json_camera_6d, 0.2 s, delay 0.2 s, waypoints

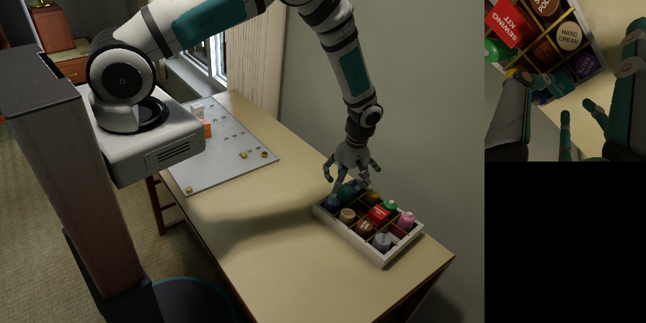R 317 61 1005, 0 76 65, -61 -51 60, 64, tips 0 -41 147, 113 -37 129, 23 33 147, -23 32 147, -113 -37 128. Base. Camera 799, 0 -77 -64
{"arm": {"position": [0.317, 0.061, 1.005], "rotation": [-0.789, 0.395, -0.472, -0.615, -0.511, 0.600], "gripper": 0.064, "thumb": [0.000, -0.041, 0.147], "index": [0.113, -0.037, 0.129], "middle": [0.023, 0.033, 0.147], "ring": [-0.023, 0.032, 0.147], "little": [-0.113, -0.037, 0.128]}, "base": [0.000, 0.000, 0.000]}

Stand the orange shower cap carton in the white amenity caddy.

{"arm": {"position": [0.237, 0.001, 1.045], "rotation": [-0.786, 0.396, -0.475, -0.618, -0.505, 0.602], "gripper": 0.066, "thumb": [0.000, -0.040, 0.147], "index": [0.113, -0.037, 0.129], "middle": [0.023, 0.033, 0.146], "ring": [-0.024, 0.032, 0.147], "little": [-0.114, -0.037, 0.128]}, "base": [0.000, 0.000, 0.000]}
